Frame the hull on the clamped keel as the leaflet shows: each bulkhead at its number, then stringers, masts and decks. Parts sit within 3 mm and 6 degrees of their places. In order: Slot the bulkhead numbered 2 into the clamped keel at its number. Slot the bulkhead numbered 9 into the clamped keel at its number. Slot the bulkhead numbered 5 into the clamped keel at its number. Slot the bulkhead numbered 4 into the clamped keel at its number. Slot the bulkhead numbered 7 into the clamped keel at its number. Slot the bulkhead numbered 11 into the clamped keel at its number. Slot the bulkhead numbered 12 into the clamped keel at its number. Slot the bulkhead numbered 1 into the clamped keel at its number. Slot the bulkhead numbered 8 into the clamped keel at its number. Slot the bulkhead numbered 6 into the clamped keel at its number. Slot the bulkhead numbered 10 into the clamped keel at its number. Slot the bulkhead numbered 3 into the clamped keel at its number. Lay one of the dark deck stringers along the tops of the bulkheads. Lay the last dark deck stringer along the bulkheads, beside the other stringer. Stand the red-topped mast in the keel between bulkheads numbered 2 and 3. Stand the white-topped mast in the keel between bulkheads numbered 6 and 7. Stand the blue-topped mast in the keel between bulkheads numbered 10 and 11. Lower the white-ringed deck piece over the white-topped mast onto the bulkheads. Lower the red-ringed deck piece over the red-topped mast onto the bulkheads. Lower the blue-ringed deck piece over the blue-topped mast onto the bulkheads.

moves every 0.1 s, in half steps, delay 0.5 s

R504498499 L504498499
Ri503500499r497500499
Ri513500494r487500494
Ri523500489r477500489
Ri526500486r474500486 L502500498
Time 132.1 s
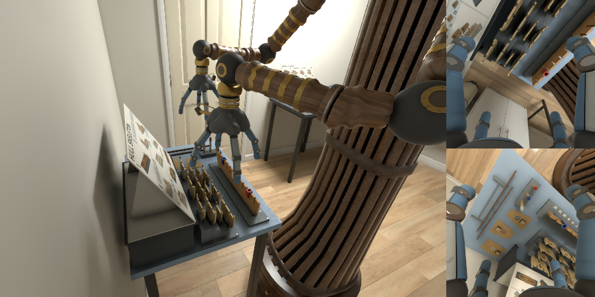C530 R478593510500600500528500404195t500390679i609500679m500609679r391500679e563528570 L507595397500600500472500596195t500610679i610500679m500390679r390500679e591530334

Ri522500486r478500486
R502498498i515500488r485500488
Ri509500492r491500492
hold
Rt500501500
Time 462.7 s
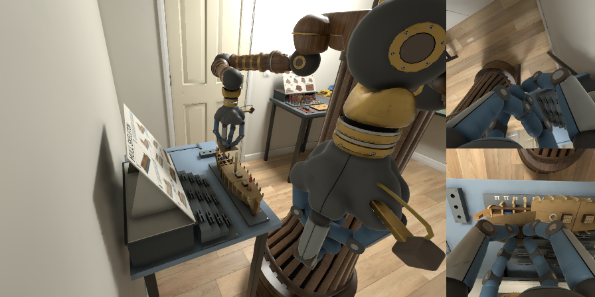C530 R511614462499600501465500406017t500482678i519500677m501519678r479499678e503542565 L542574300501600500427500431004t500516665i475500613m499493677r515500651e642520277

R502544502
R503536504 Lt500501502
R503528504 Lt500500501
R502520502 Lt500499498
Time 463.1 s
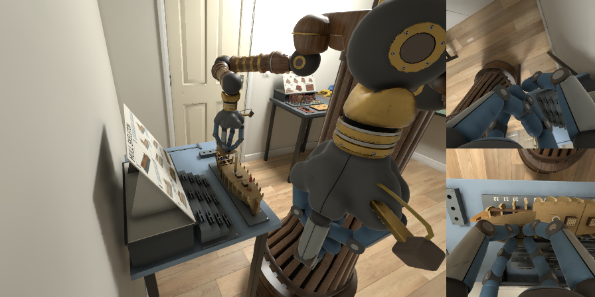C530 R510621462500600501465501406017t500482678i519500677m501519678r479499678e504548566 L542574300501600500427500431005t500517667i475500613m499493677r515500651e642520277

R500514502 Lt500500498
R500506502
Lt500499498
hold
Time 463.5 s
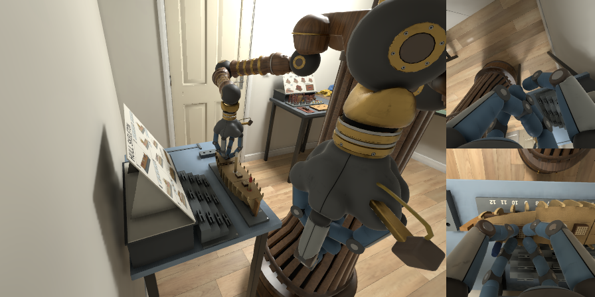C530 R510630462500600501465501406017t500482677i519500677m501519678r479499678e506553566 L542574300501600500427500431006t500518669i475500613m499493677r515500651e642520277

Lt500498498
R500500502500500498500m499484491
Rt500500498i496500496m499494495r506500495e498496498
Rt500482501i516500500m499515500r487500500
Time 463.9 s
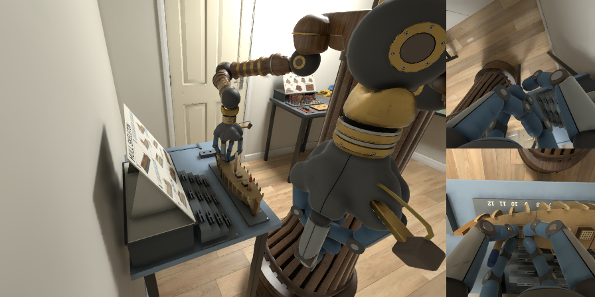C530 R511633462499600501465500406017t500482677i519500677m501519678r479500678e506554566 L542574300501600500427500431005t500517667i475500613m499493677r515500651e642520277

Rt500475502i529500502m499529501r474501501
Rt500471502i530500503m500531503r471501503
Lt500501500
Rm500509501
Rr497500500 Lt500501501
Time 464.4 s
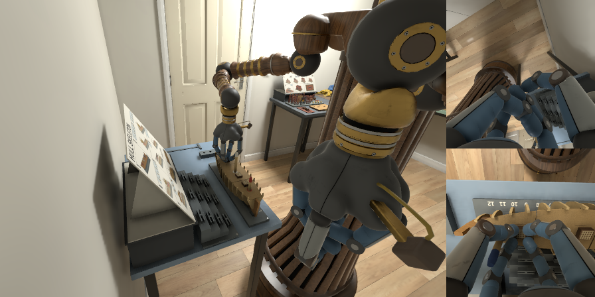C530 R510633462500600501465501406018t500481677i519500677m501519677r479499677e506553566 L542574300501600500427500431003t500516665i475500613m499493677r515500651e642520277

hold
Lt500500501
R502496502 Lt500500501
R502480502 Lt500501501
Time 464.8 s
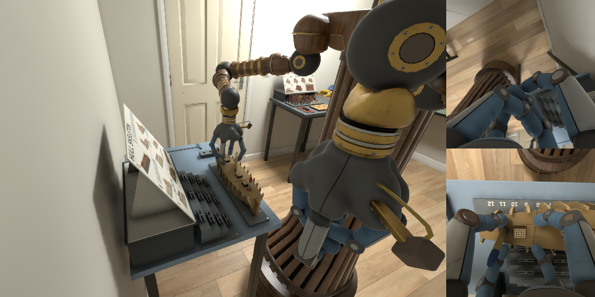C530 R510633462500600501465501406077t500451679i548500679m500549679r451500679e506553566 L542574300501600500427500431004t500516665i475500613m499493677r515500651e642520277

R502458500 Lt500501502
R500434490498504500500
R499418480498508500500e476458480 Lt500501502
R500408474500508500500 Lt500501502
R499404468500506498500 Lt500500501
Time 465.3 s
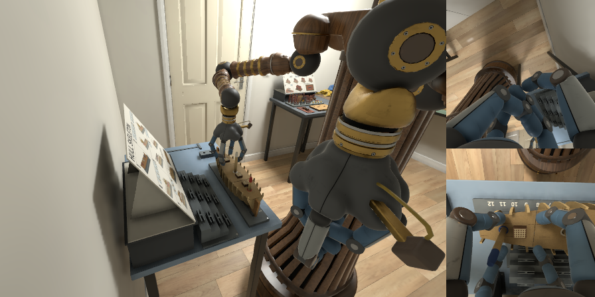C530 R510631462500600501465501406080t500450679i550500679m500550679r450500679e506553566 L542574300501600500427500431004t500517667i475500613m499493677r515500651e642520277

R498404464500506498500 Lt500499498
R498404466500506500500 Lt500500498
R499408468500506500500e472442456
R499416470500504498500e475442462 Lt500499498
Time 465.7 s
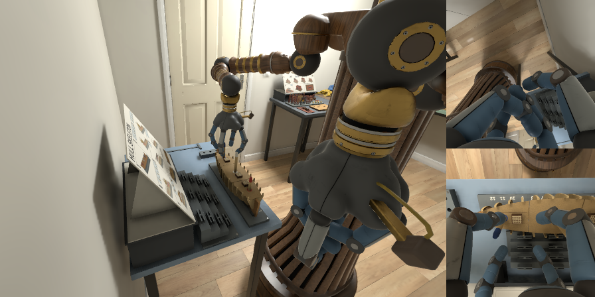C530 R510614459500600500461500408080t500450679i550500679m500550679r450500679e501544562 L542574300501600500427500431006t500518669i475500613m499493677r515500651e642520277

R500436478500502498500e481462471
R500460486 Lt500498498
R499478494500502500500 Lt500499498
hold
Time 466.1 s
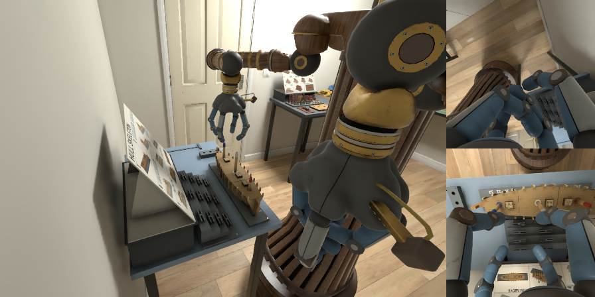C530 R509594451500600500457500410080t500450679i550500679m500550679r450500679e495532554 L542574300501600500427501431006t500518668i475500613m499493677r515500651e642520277

hold
hold
hold
hold
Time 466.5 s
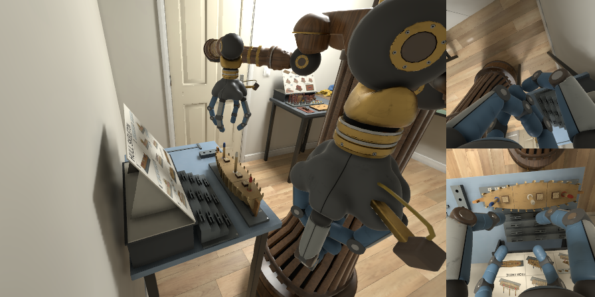C530 R509584447501600500456500410080t500450679i550500679m500550679r450500679e492526549 L542574300501600500427501431004t500516665i475500613m499493677r515500651e642520277

Lt500500501
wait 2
Lt500501501
Lt500501501
Lt500501502
hold
Lt500501502
Lt500501502
Lt500501502
Lt500501502
Lt500500501
Lt500499498
Lt500500499
Lt500501499
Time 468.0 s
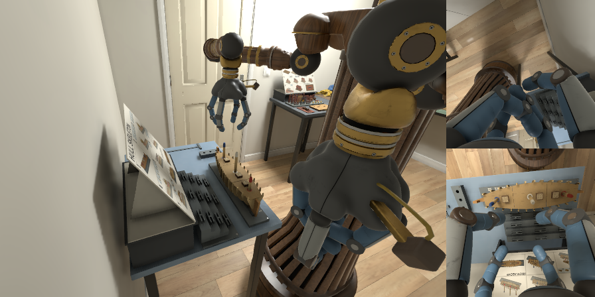C530 R509584447501600500455500410080t500450679i550500679m500550679r450500679e492526549 L542574300501600500427500431006t500518669i475500613m499493677r515500651e642520277

Lt500500498
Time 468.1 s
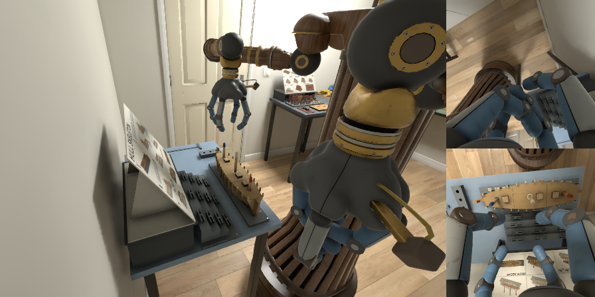C530 R509584447501600500455500410080t500450679i550500679m500550679r450500679e492526549 L542574300501600500427500431006t500518670i475500613m499493677r515500651e642520277

hold
Lt500498498
Lt500498498
Lt500498498
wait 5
Lt500501501
hold
Lt500501501
Lt500501501
done
